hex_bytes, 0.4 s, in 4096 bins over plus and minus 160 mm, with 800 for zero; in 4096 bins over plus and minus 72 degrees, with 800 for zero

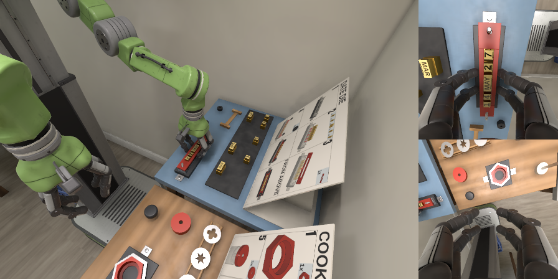R -237 374 198, 5 100 1, -64 4 -77, 30, tips 18 -23 147, 18 22 146, -18 22 146, -18 -23 147. L -39 525 459, 0 100 0, -89 0 45, 32, tips 18 23 147, 18 -25 147, -18 -25 146, -18 23 147. Base. Camera 566, 1 72 69, 100 -2 0

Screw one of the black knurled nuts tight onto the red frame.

804804802800800800C348008008008008008008008008008008008006838575888118D374CB4C80081B8008007F88018007F0800800823801800800800
